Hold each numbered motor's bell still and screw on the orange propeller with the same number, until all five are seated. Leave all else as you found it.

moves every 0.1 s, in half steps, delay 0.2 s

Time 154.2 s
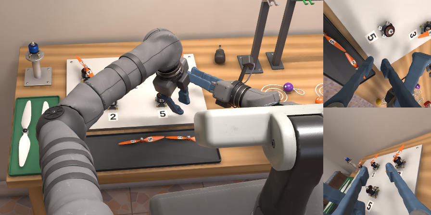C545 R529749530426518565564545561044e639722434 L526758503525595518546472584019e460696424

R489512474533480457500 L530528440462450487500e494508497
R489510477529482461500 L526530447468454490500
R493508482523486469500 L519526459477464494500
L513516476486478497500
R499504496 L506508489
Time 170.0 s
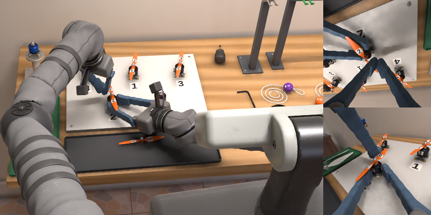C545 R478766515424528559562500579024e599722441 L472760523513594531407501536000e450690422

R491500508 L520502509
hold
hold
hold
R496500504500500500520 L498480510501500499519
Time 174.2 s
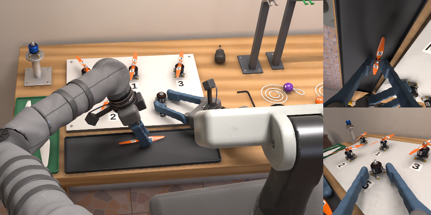C545 R513766519425528559562500579044e629721438 L502771486533594508475500597019e435700411

hold
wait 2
L501498499
L501484499
L500464503500496500500
L500432517500474500500
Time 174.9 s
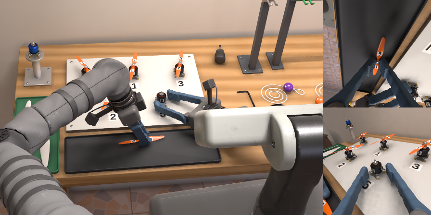C545 R513766519425528559562500579044e629721438 L502771486533594508475501597010e435700411

L502410537500450500500
L516402562500426500500
L534412581500410500500
L558436600500402500500
L576458613501398501500
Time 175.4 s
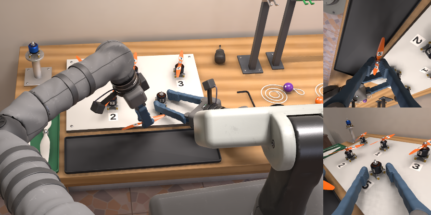C545 R513766519425528559562500579044e629721438 L503756492529594517448501585010e434692413

L586478614501404501500e645456571
L584490606504416501500
L560496573504442501500
L533500540
hold
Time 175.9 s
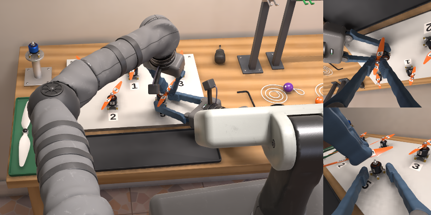C545 R513766519425528559562500579044e629721438 L519750515511594531405500532010e463681428

hold
hold
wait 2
L479510512
L462522524
L453534529
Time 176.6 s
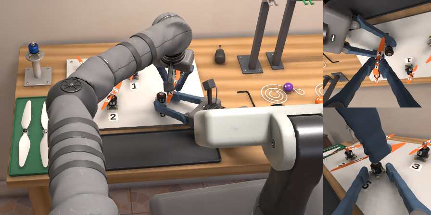C545 R513766519425528559562500579044e629721438 L521750517509594533404500527010e466681428

L461538526
L474530517
L487520510
L493510504
hold
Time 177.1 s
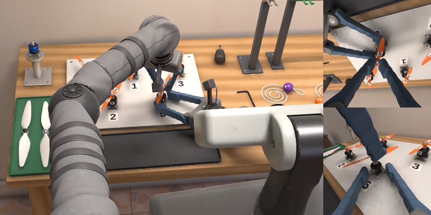C545 R513766519425528559562500579044e629721438 L513756522509594533404500528010e467686428

hold
hold
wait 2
R500500500500500500460 L500502500
R500500500500500500460
R500500500500500500460 L500504500
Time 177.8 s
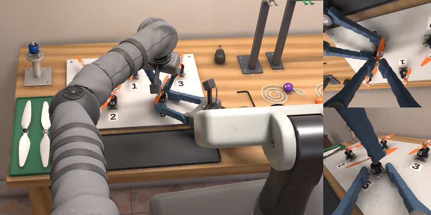C545 R513766519425528559562500579044e629721438 L513757522509594533404500527010e467686428

hold
L500504500
R500500503500500500469 L500506500
L500508500
L499508499
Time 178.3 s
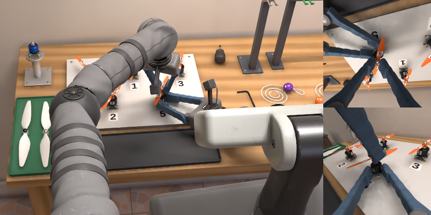C545 R513766519425528559562500579024e629721438 L513757522509594533404500528010e467686428

L500508500
L501510499500506500500
R494500506 L503508497500534500500
R491500508 L506502497500570500500
L507502496500602500500
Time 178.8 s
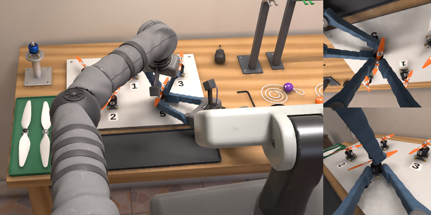C545 R513766519424528559562500579024e629721438 L513759522510594533404500529010e467687428

L506502494500614500500
L506502494501586499500
L503502497501550499500
hold
hold
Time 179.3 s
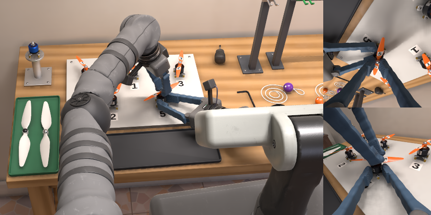C545 R513766519424528559562500579023e629721438 L514759521528594520442500581010e473691428

hold
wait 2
L500502500500498500510
L500502500500498500508
hold
hold
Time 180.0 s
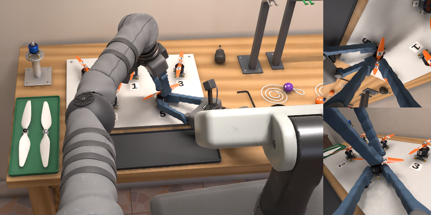C545 R513766519424528559562500579023e629721438 L514759521529594519444500583010e474691429

hold
hold
L499490501
L499472501
L499464501
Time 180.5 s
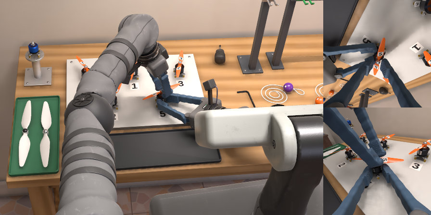C545 R513766519424528559562500579023e629721438 L514759521529594519444500583018e474691428

hold
L500488500
hold
hold
hold
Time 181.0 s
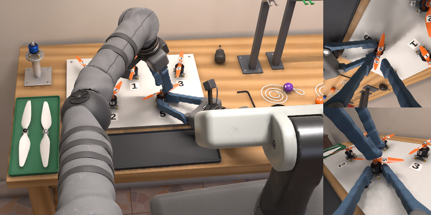C545 R513766519424528559562500579023e629721438 L514754521529594519444500583018e472689429

hold
hold
L499502501
L497502503
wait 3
L471502522501474501482
L450506543503448500500
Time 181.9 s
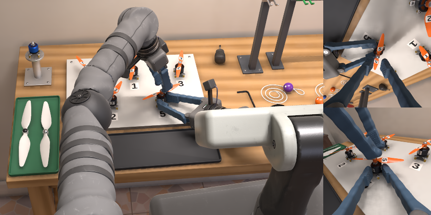C545 R513766519424528559562500579023e629721438 L514754521529594519444500583018e473689429

L456520549504428499500
L484532541506422497500
L526532530506420497500
L556522515506424497500
L574510478504444499500e499490501
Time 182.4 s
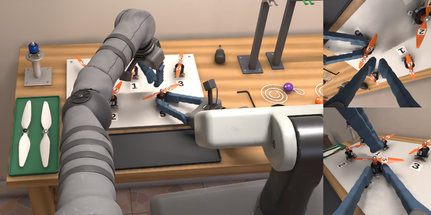C545 R513766519424528559562500579023e629721438 L508757528519593530416500555000e474690429

L570502440e455484497
L527500410
L477502402
L426504433
L401504482
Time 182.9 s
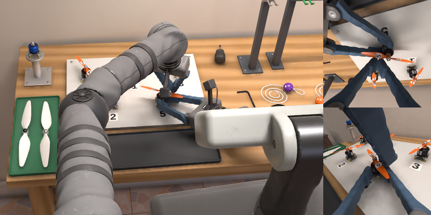C545 R513766519424528559562500579023e629721438 L519759520509592538404499527000e463687427

L415504544
L451504587
L512504592
L561506571
L590504518
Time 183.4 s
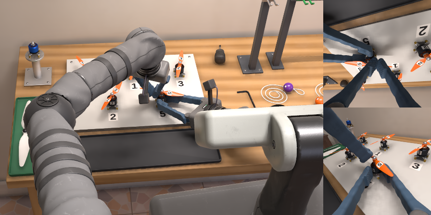C545 R513766519424528559562500579023e629721438 L506759523510592537404500527000e463689427

L591502464e513490504
L549498421
L494500402
L436504426
L406504469
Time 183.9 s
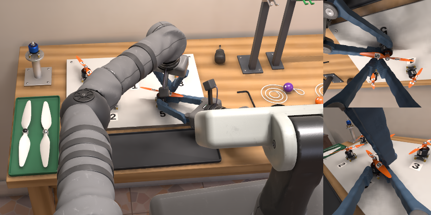C545 R513766519424528559562500579023e629721438 L519759523510592537404499527000e470688428

L409504533
L440504578
L499504593
L553504580
L587504529
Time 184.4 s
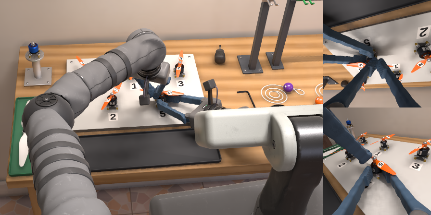C545 R513766519424528559562500579023e629721438 L506759520510592537404500527000e456688425

L595502477e535492508
L559500429e445484492
L508500405
L447502420
L410504456
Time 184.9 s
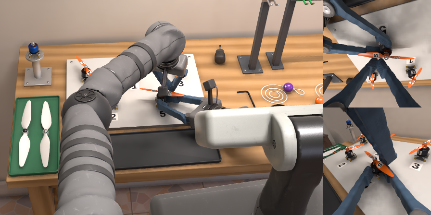C545 R513766519424528559562500579023e629721438 L519759522509592537404499527000e466687428

L406504519
L430504568
L486504595
L540504587
L582504541
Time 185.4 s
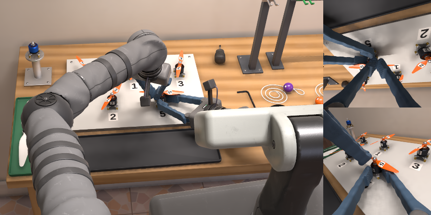C545 R513766519424528559562500579023e629721438 L506759521510592537404500527000e460688426

L596502490
L570500437e462486495
L524500407
L457502413
L414504444
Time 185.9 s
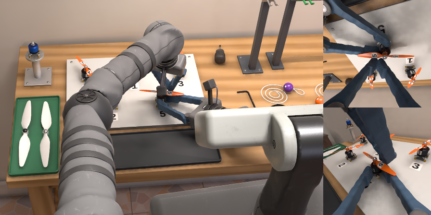C545 R513766519424528559562500579023e629721438 L519759523510592537404499527000e467687428

L404504504
L421504560
L472504589
L521504594
L567506555
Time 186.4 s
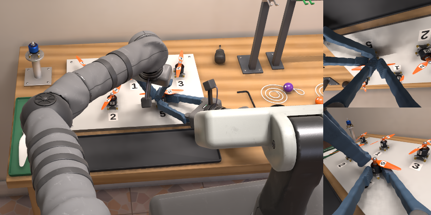C545 R513766519424528559562500579023e629721438 L507759518510592537404499527000e455688424

L596504510
L583502459e499488501
L549498421
L490500409
L437504421
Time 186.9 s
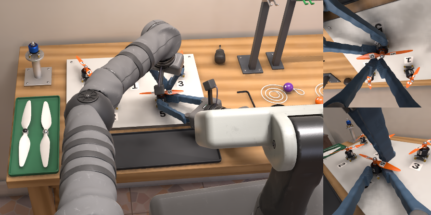C545 R513766519424528559562500579023e629721438 L518760526510593537404500528000e473689429

L408504469
L403504527
L434506567
L472506583
L506508572
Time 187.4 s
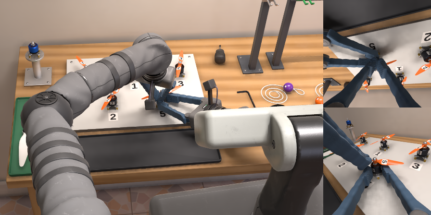C545 R513766519424528559562500579023e629721438 L508759516510592538404499527000e454687424

L523508553
L529508533
L528504520
L524502513
hold
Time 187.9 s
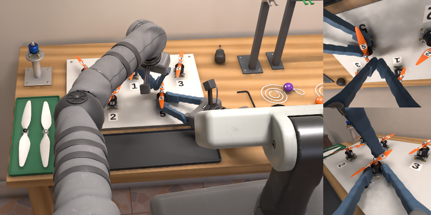C545 R513766519424528559562500579023e629721438 L508760529510593536404500527000e472689428

R490500507
hold
hold
R494500506500498500526 L497482508501500499540
R497500503 L486462511501500499540
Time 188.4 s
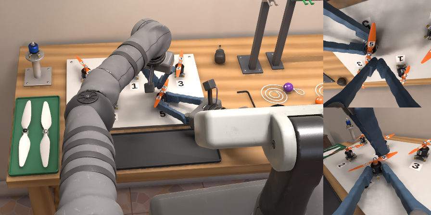C545 R513766519425528560562500578023e629721438 L510761530509593537404499527000e474689429

L477450508500500500540
L470452498500500500540
L472458488499500499540e453472495
L475458483500500500530
L475462477
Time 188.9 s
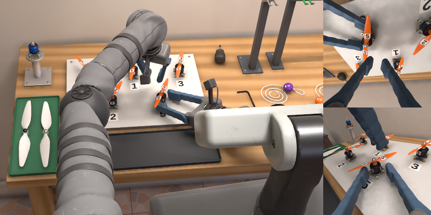C545 R513766519424528559561500579050e629721438 L506752531510592537404499528040e469685429

R503500500 L479464473
R504500499 L479464473
R510500493 L479464473
R530498476 L479464473
R553492460 L479466473
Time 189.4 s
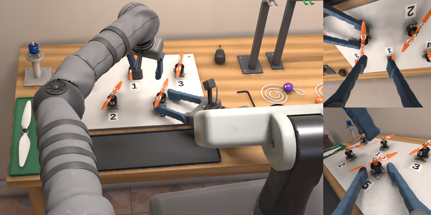C545 R513766519424528559561500579050e630721438 L501745526510592537404499527050e458680426

R576462449 L479468473
R586428445500500500500 L482468473
R586402447 L482470476
R578398451 L485474479
R554426467 L490484487
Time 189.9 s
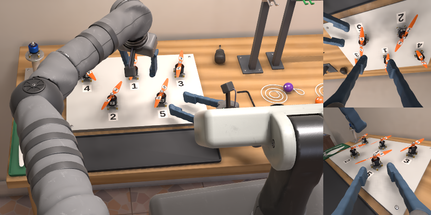C545 R526759511425528559562500579050e643717435 L497738521510592537404499527050e451677424

hold
hold
R503494500
hold
hold
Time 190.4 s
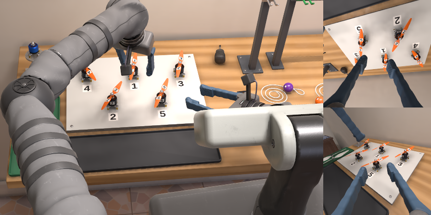C545 R534748505425528559562500579050e656704433 L496736518510592537404499527050e447675422

hold
hold
hold
hold
hold
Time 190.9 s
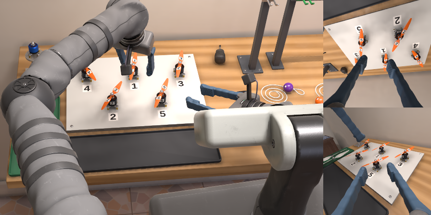C545 R534747506424528559562500579050e656704433 L496736518510592537404499528050e447675422

hold
hold
hold
hold
hold
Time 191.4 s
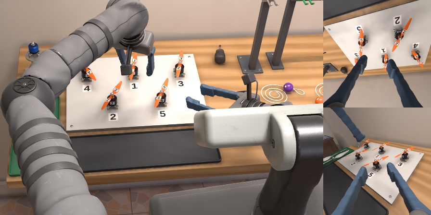C545 R534747506424528559562500579050e656704433 L496736518510592537404499528050e447675422

done
